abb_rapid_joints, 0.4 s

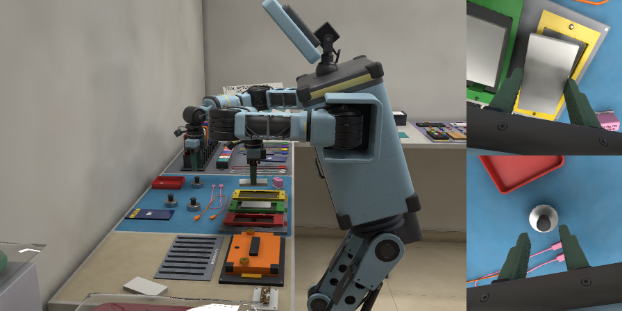R joints 104 39 -93 82 -93 83 -127, 559 -248 936, 0 0 -100, -17 -98 0, 37. L joints 109 -3 -100 103 -92 80 -67, 317 -92 942, 0 0 -100, 12 -99 0, 53. Torso joints 468. Base. Camera 170 1534 1486, 13 -95 -27, -99 -13 -2
T_ROB_R: MoveAbsJ [103.7,38.7,-93.4,81.9,-92.5,83.2,-126.5], vmax, fine, tool0;
T_ROB_R: g_MoveTo 37.5;
T_ROB_L: MoveAbsJ [109.1,-2.8,-100.4,103.3,-92.1,79.8,-66.7], vmax, fine, tool0;
T_ROB_L: g_MoveTo 53.0;
Set_torso [468.0];
Set_base [0.0,0.0,0.0];

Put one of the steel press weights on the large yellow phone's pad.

T_ROB_R: MoveAbsJ [103.6,38.7,-93.5,81.9,-92.6,83.1,-126.4], vmax, fine, tool0;
T_ROB_L: MoveAbsJ [107.1,-6.4,-102.3,102.4,-94.4,78.4,-70.4], vmax, fine, tool0;
T_ROB_L: g_MoveTo 44.2;
